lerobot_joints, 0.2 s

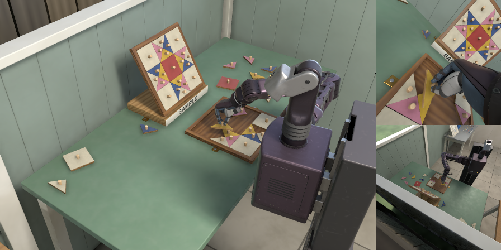R joints 111 106 -119 136 52 -62 51, 352 -360 76, 0 1 -100, 98 -20 0, 4, tips 13 28 105, 20 45 106, 6 46 106, -8 35 50, -18 34 45. Torso joints 593. Base. Camera -9 779 1011, 32 -71 -63, -91 -41 1
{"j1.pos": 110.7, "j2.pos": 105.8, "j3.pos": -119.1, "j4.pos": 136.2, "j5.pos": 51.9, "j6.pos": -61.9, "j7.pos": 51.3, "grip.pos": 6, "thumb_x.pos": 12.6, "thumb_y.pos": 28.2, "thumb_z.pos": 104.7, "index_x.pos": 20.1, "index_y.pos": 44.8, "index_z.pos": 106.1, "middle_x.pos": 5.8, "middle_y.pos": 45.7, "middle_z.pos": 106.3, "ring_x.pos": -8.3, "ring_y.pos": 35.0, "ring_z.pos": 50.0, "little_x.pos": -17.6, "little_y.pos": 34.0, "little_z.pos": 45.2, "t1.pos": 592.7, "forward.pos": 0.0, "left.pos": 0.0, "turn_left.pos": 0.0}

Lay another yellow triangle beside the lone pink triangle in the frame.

{"j1.pos": 108.6, "j2.pos": 113.2, "j3.pos": -114.6, "j4.pos": 131.4, "j5.pos": 54.6, "j6.pos": -61.3, "j7.pos": 45.0, "grip.pos": 0, "thumb_x.pos": 13.5, "thumb_y.pos": 36.6, "thumb_z.pos": 102.5, "index_x.pos": 18.9, "index_y.pos": 40.3, "index_z.pos": 104.6, "middle_x.pos": 5.3, "middle_y.pos": 41.9, "middle_z.pos": 104.1, "ring_x.pos": -8.5, "ring_y.pos": 34.4, "ring_z.pos": 50.5, "little_x.pos": -17.2, "little_y.pos": 34.0, "little_z.pos": 45.2, "t1.pos": 593.1, "forward.pos": 0.0, "left.pos": 0.0, "turn_left.pos": 0.0}
